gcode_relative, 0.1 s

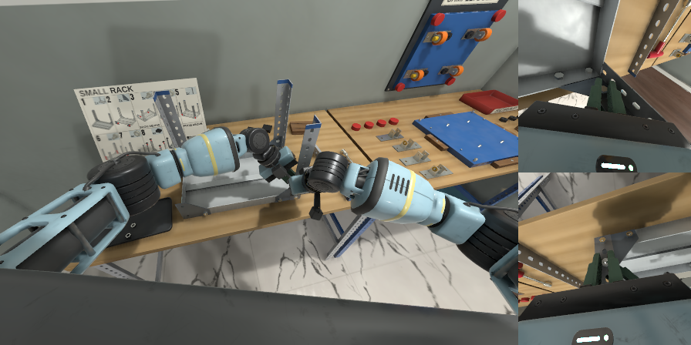R 513 -94 76, 41 13 -90, -28 96 1, 12. L 544 -80 79, -5 -66 -75, 24 -74 63, 12. Base. Head 5 49. Camera 142 7 576, 66 5 -75, 8 -100 0

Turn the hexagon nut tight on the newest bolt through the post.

T1 G91 G1 X-0.1 Y-0.4 Z0.8 A10.2 B3.0 C0.3 S0.1
T2 G91 G1 X0.0 Y0.0 Z0.0 A0.0 B0.0 C0.0 S0.0
